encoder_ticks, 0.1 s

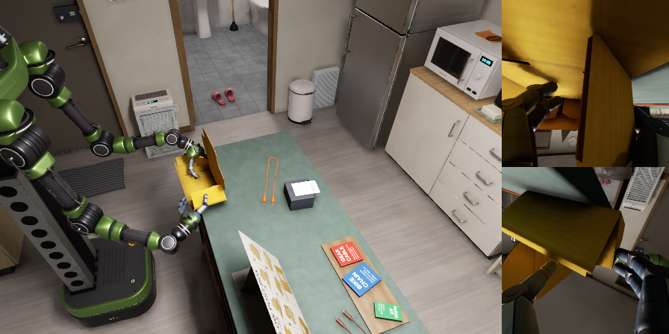R joints 25 6 74 110 -62 146, 585 -205 917, 31 95 1, -89 30 -34, 84, tips 0 -51 146, 12 51 147, -12 50 146. L joints -9 12 85 24 -40 -145, 654 5 865, 23 -74 -63, 96 29 0, 75, tips 0 47 145, 12 -48 145, -12 -42 146. Torso joints 613. Base. Camera 598 -1238 2064, 17 70 -69, 97 -25 -2
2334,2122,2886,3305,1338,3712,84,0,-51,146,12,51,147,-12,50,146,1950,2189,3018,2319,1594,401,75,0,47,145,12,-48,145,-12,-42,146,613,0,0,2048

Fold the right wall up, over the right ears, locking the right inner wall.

2322,2176,2820,3276,1314,3769,83,0,-51,146,12,49,147,-12,49,146,1946,2179,3005,2323,1624,368,61,0,44,146,12,-39,146,-12,-42,147,612,0,0,2048
